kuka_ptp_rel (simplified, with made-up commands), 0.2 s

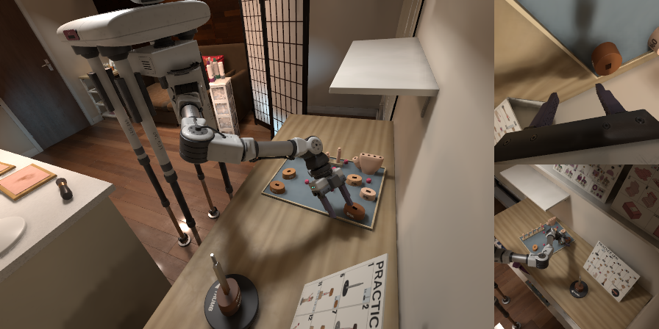R joints 42 88 -109 101 -138 68 -86, 864 24 81, 61 -18 -77, 31 95 2, 70. Torso joints 664. Base. Camera 1012 -512 680, -57 56 -60, 76 63 -14

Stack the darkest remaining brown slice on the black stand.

PTP_REL {A1 -4.95, A2 -0.82, A3 -0.71, A4 -3.51, A5 -1.92, A6 -2.19, A7 -1.46}
